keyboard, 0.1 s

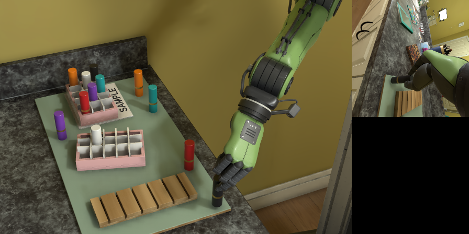R 90 730 748, -50 87 1, -9 -4 -100, 8, tips 15 30 125, 16 62 126, 6 44 67, -10 41 60. Base. Camera 814, 0 61 79, 100 0 0

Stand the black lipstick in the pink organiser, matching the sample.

> a1 r12 e1 x8
